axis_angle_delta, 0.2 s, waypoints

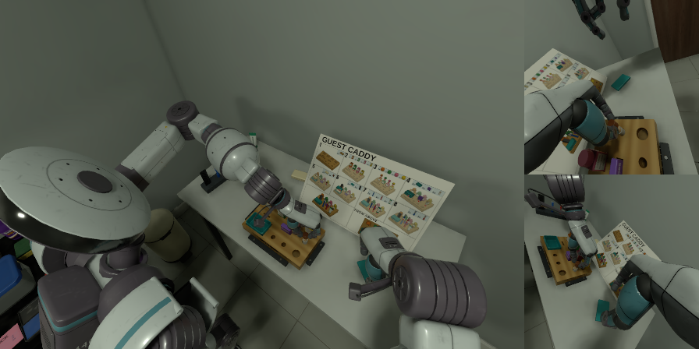R 497 -456 1035, -1 0 -100, 83 56 -1, 32, tips 22 21 153, 21 95 155, 9 54 93. L 536 -253 900, 1 0 -100, -49 87 0, 2, tips 22 -44 153, 24 -77 154, 9 -55 78. Camera 221 -454 1634, 45 50 -74, 63 -76 -13

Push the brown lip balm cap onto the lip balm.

right position: 0.0 0.0 0.0; gripper: 3.3; thumb: 0.0 0.0 0.0; index: 0.0 0.0 0.0; middle: 0.0 0.0 0.0
left position: 0.1 0.1 -0.5; rotation: -0.75 -0.66 0.00 0.9; gripper: 0.0; thumb: 0.3 -2.1 -0.7; index: 0.3 2.0 -0.6; middle: 0.0 0.0 0.0
